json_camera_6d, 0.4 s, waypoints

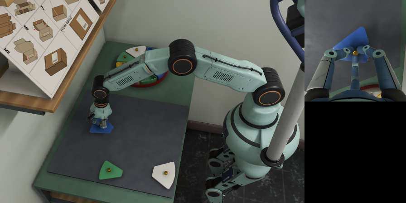R -239 102 1345, -14 63 76, -40 -74 54, 10, tips 0 -12 145, 12 6 146, -11 7 146. Base. Camera 1177, 0 -64 -77
{"arm": {"position": [-0.239, 0.102, 1.345], "rotation": [-0.907, 0.230, -0.353, -0.398, -0.739, 0.544], "gripper": 0.010, "thumb": [0.000, -0.012, 0.145], "index": [0.012, 0.006, 0.146], "middle": [-0.011, 0.007, 0.146]}, "base": [0.000, 0.000, 0.000]}

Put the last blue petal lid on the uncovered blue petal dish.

{"arm": {"position": [-0.176, -0.021, 1.418], "rotation": [-0.993, -0.102, -0.057, 0.048, -0.803, 0.594], "gripper": 0.000, "thumb": [0.000, 0.001, 0.139], "index": [-0.006, -0.004, 0.135], "middle": [0.006, -0.003, 0.135]}, "base": [0.000, 0.000, 0.000]}
